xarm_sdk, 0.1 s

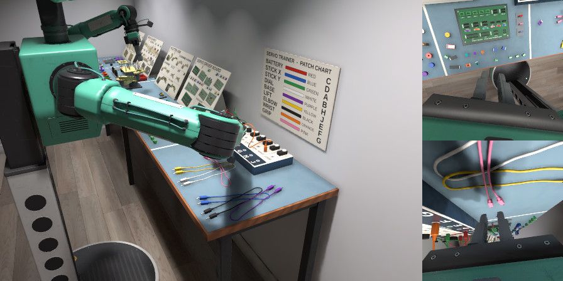R 552 -124 59, 0 70 -71, -100 0 0, 19. L 410 395 344, 13 -21 -97, -33 -93 15, 19. Base. Camera 26 -1152 669, 40 80 -44, 90 -45 0
right.set_servo_cartesian([551.7, -124.1, 58.7, 179.9, 44.7, -90.3])
right.set_gripper_position(146)
left.set_servo_cartesian([409.6, 394.6, 344.5, 170.9, -11.2, -17.7])
left.set_gripper_position(146)
base.move(0.0, 0.0, 0.0)

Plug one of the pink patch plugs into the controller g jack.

right.set_servo_cartesian([551.3, -122.8, 49.0, 180.1, 45.1, -90.5])
left.set_servo_cartesian([410.2, 395.8, 343.6, 170.9, -11.2, -17.6])
base.move(0.0, -0.1, 0.0)
